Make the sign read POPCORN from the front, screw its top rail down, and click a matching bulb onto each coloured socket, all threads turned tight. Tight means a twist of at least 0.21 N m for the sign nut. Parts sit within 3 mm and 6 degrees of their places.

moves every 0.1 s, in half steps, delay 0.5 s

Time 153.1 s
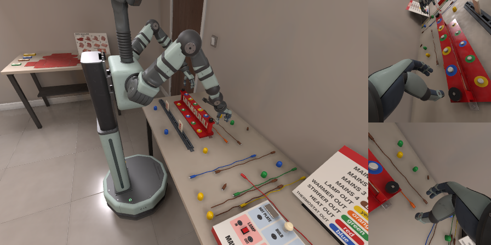C537 R566641440499600498584502554052t513507604i520571605m505572605r492534555e507536412 L522641553499600499418500557052t513493605i520429606m505429605r492466555e453545561

R497496503
hold
hold
L498498501
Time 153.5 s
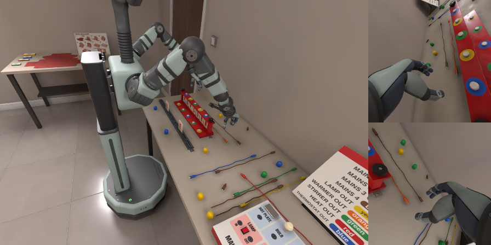C537 R571641433499600498579502562052t513507604i520571605m505572605r492534555e509538406 L532641549500600499414500550052t513493605i520429606m505429605r492466555e458546557

R500498504 L499500503
R500498504
hold
hold
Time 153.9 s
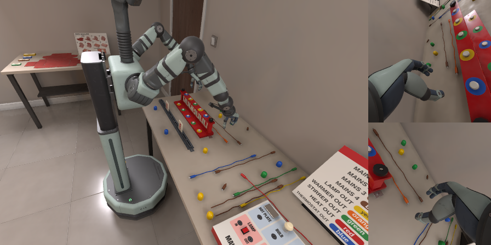C537 R571641434499600498579502562052t513507604i520571605m505572605r492534555e509538406 L532641550500600499414500550052t513493605i520429606m505429605r492466555e458546558

hold
B501495500
B505483500
B509468500
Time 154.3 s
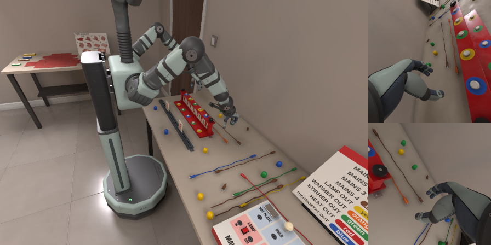C537 R571641434499600498579502562052t513507604i520571605m505572605r492534555e509538407 L532641550500600499414500551052t513493605i520429606m505429605r492466555e458547558

B513456500
B515448500
B516446500
B515450501
B513458501
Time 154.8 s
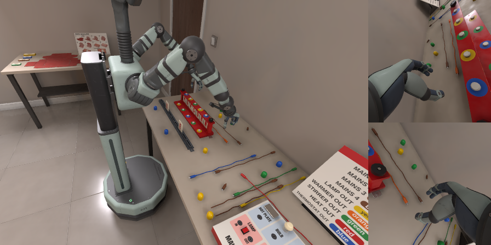C537 R573640432499600498579502562052t513507604i520571605m505572605r492534555e514538401 L534641548500600498414501550052t513493605i520429606m505429605r492466555e463547552

B509470500
B505484500
L493498505
hold
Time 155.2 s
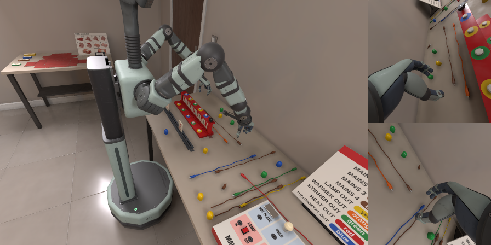C537 R590642412499600499579502562052t513507604i520571605m505572605r492534555e529538384 L550642528500600499414500551052t513493605i520429606m505429605r492466555e478547534

hold
hold
hold
hold
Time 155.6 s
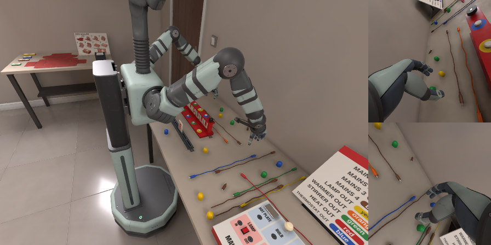C537 R598641404499600499578502562052t513507604i520571605m505572605r492534555e535538377 L558641520500600499414500550052t513493605i520429606m505429605r492466555e483546528

hold
hold
hold
R499496498 L500498500
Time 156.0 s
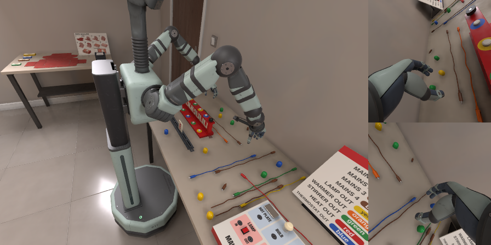C537 R596641405499600498578502562052t513507604i520571605m505572605r492534555e535538377 L557641521500600499414501550052t513493605i520429606m505429605r492466555e483547528

R506490489500496500500 L509490496500498500500
R517488478500490500500 L520488492500496500500
R531508459500482500500 L539506484500490500500
R543534443500476500500 L554532479500486500500
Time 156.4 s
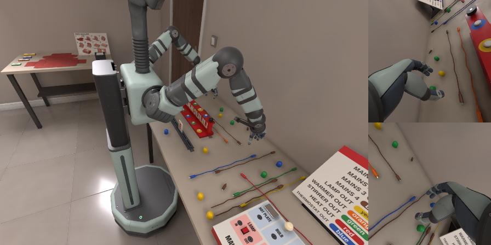C537 R597641405499600498579502562052t513507604i520571605m505572605r492534555e535538377 L557641521500600499414500550052t513493605i520429606m505429605r492466555e484546528

R551558435502470499500 L566556477500484500500
R551570435502466499500 L565570479500482500500
R544576440502464499500 L557576481500480500500
R537576448499468498500 L547576483501482497500
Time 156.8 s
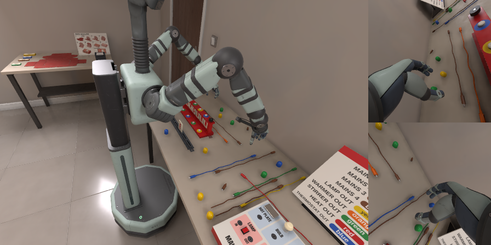C537 R600640402499600498575502566052t513507604i520571605m505572605r492534555e536541374 L560640519500600499412501548052t513493605i520429606m505429605r492466555e486548526

R524568464499478498500 L530568489501486497500
R511554480499486498500 L514554496499492498500
R503530492 L503528501
hold
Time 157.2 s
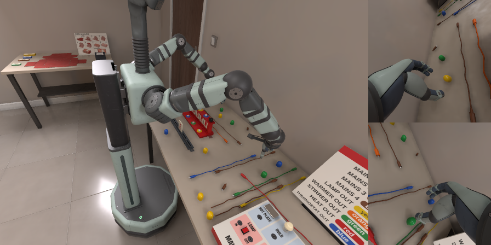C537 R611653388499600499558501582052t513507604i520571605m505572605r492534555e547562365 L574653515499600499407499537052t513493605i520429606m505429605r492466555e499561522

R496496502502500499500 L496498500
hold
R498498501500500500500
hold
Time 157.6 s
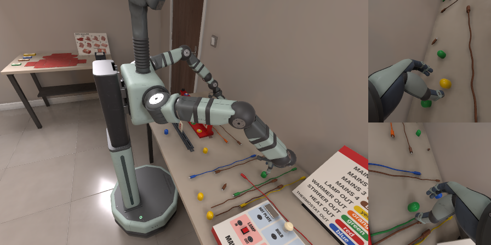C537 R616667381499600499544502590052t513507604i520571605m505572605r492534555e551578363 L581667512500600499404500529052t513493605i520429606m505429605r492466555e504571520

hold
hold
R494496502 L496498502
R493494503
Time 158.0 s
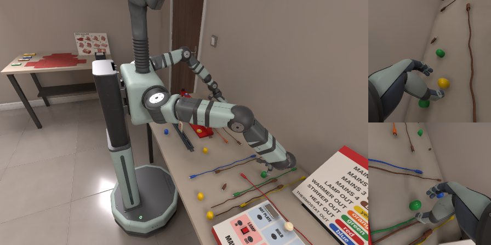C537 R616667380500600499544501590052t513507604i520571605m505572605r492534555e551579362 L581667512500600499404500529052t513493605i520429606m505429605r492466555e504571519

L496498502
hold
R498498501
hold
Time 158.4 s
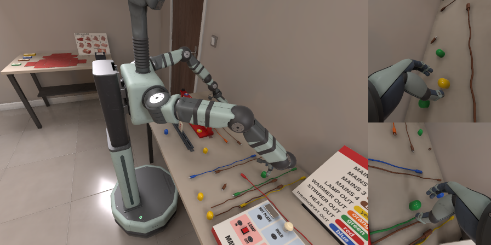C537 R616668381500600499544501590052t513507604i520571605m505572605r492534555e551579362 L581667512500600499404500529052t513493605i520429606m505429605r492466555e504571519

R496502502t500504500i500497500m500497500 L498502501t500496500i500502500m500503500
R494510502t500506500i500495500m500495500 L497510499t500495500i500504500m500505500
R496518502m500495500 L499520498t500495500
R496528502t500505500i500495500m500495500 L500528500500498500500t500495500i500504500m500505500
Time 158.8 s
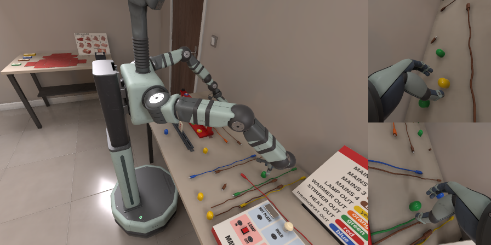C537 R615667381500600499544501590052t513507604i520571605m505572605r492534555e551578363 L580667512500600499404500529052t513493605i520429606m505429605r492466555e504571520

R496530502t500504500i500495500m500495500 L498530501t500496500i500505500m500505500
R496524502t500504500i500495500m500495500 L497526499t500496500i500505500m500505500
R496514502t500504500i500495500m500495500 L497516499t500496500i500506500m500505500
Rt500504500i500495500m500495500 Lt500496500i500506500m500505500
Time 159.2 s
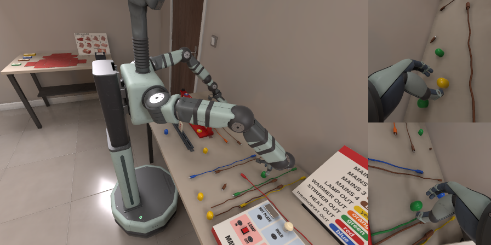C537 R615670381500600499544501590043t513512604i520567605m505568605r492534555e551580363 L581669512500600499404500529044t513489605i520432606m505433605r492466555e504573519

Rt500504500i500495500m500495500 Lt500496500i500506500m500505500
Rt500504500i500495500m500495500 Lt500496500i500507500m500505500
Rt500504500i500495500m500495500 Lt500496500i500507500m500505500
R496498502t500504500i500495500m500495500 Lt499495500i500507500m500505500
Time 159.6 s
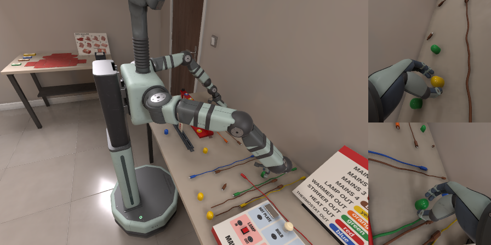C537 R615675381499600499544501590033t513516604i520562605m505562605r492534555e552585363 L581675512500600499404500528034t513485605i520437606m505438605r492466555e505578519

Rt500504500i500494500m500495500 Lt499495500i500507500m500505500
Rt500499500i500499500m500495500 Lt500500499i500501499m500505500
R493486505t500504499i499498499m500499499 L496494502t501497500i500504499m500501500
R491466510t501511497i499495498m500497498r500500499 L496484502t501490498i499506498m500503499r500500499
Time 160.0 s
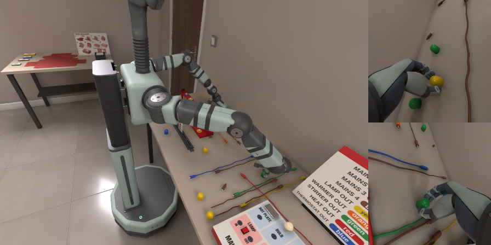C537 R615676381500600499544501590023t513520605i520556605m505556605r492534555e552585363 L581675512500600499404500528023t513480605i520445606m505444605r492466555e505578519

R481450527499498498500t501518495i499492498m500495497r500500497 L493474503t502483496i499509498m500504498r500500498
R463442552499496498500t501514496i499494498m500495498 L487466505t502479494i498511497m500507497
R451444570500494500500t501513497i499493498 L477464512i498511496m500507496r500500497
R444450580500494500500t501514496i499492497m500494497r500500498 L466464518i497512496m499509496
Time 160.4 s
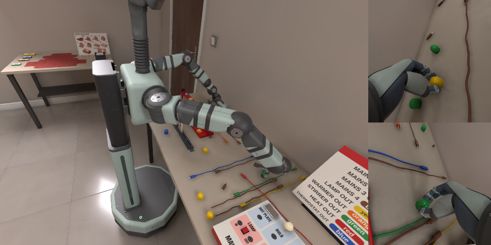C537 R615675381499600499544501590021t513520605i520554606m505552606r492534555e552584363 L581675512500600499404500528021t512481605i520447606m505448606r492466555e505578519

R442456583500494500500t501516496i499491497m500493497r500500498 L458468524r500500498
R440460584498494501500t502517495m499492497r500500498 L453470526r500500498
R439462586499492503500r500500498e482446540 L449472528
R438464589501492502500r500500498e479452539 L447474529r500500498
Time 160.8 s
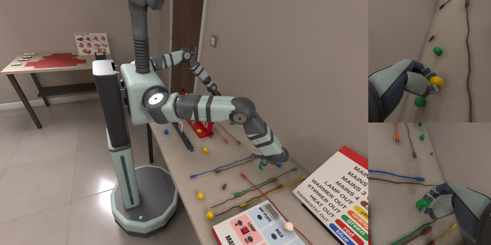C537 R609664391500600499542500591018t513523604i520554605m505553605r492534552e550568368 L578669513500600499404500528018t512478605i521448606m505448606r492466553e503571520

R438466589502492499500r500501498 L446476527
R438470589500492500500 L446476527r500499498
R438472589500492500500 L447476529
R438472589500492500500i498491497r500501499 L448476531
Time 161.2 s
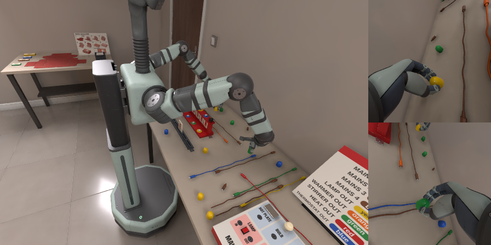C537 R597655409500600499538501593018t513523604i521553605m505552605r492534550e546553377 L569662519500600499404500528018t512478605i520448606m504448605r492466551e497562525

R438472589500492500500 L449476528
R438474589501492502500 L448476526501502502500r500499499e459478521
R438476589501492502500 L448476526
R438478589500492500500 L448476526
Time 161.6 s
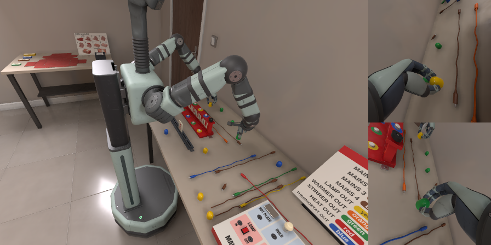C537 R584649429500600499532501595018t513523604i521553605m504552605r492535548e541544387 L558657525500600499404500528018t512478605i520448606m504448605r492466549e489555529

R438478589500492500500 L448474526
R438480589502492499500 L448472526
R437482587502492499500 L452474525
R438482589502492499500 L455474523
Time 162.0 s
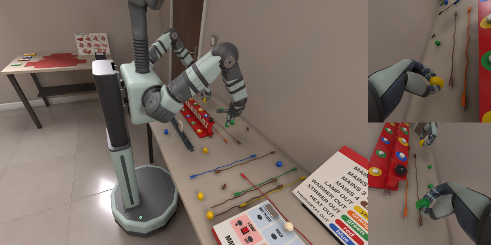C537 R571643448500600499526501596018t513523604i520553605m504552605r492536547e535538399 L547652531500600499404500528018t512478605i520448606m504448605r492465548e480549534

R439484588500494500500 L458476520
R437488587500494500500 L464478517
R437490587500492500500 L476484510
R438494589502492499500e488516540 L491492504
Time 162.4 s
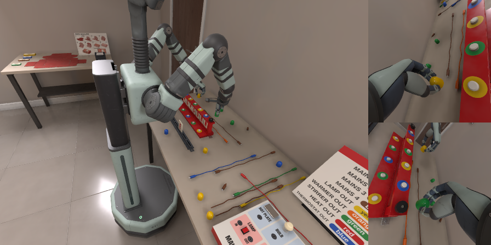C537 R558639468500600499521501598018t513523604i520553605m504552605r492536547e527535411 L536646537500600499404500528018t512478605i520448606m504448605r492464547e470543536

R439500588502494499500e512526528 L497498499
R443506582501496502500e523536529
R452516568501496502500e524542531
R468530542e526544526
